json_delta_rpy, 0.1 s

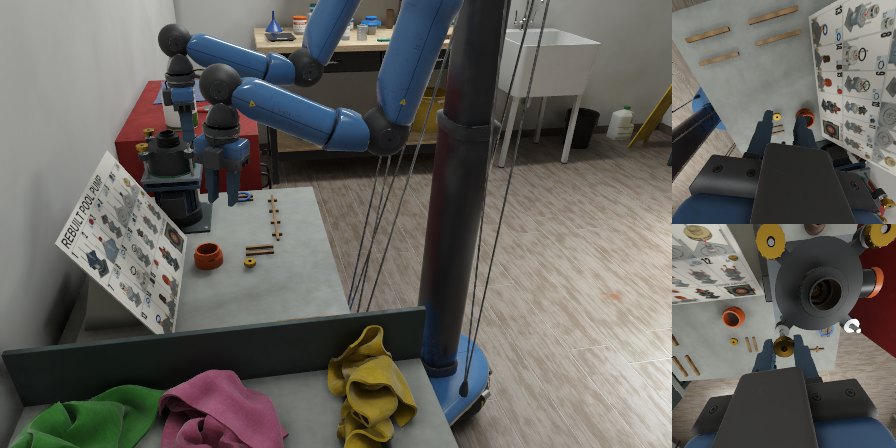R 560 -161 275, 0 0 -100, 3 -100 0, 28. L 491 175 257, 8 0 -100, 88 -47 7, 32. Base. Camera 483 1106 724, -20 -84 -50, -97 23 1

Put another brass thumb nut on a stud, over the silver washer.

{"right": {"position": {"x": 1.0, "y": 1.2, "z": -0.7}, "grip": 0.15}}
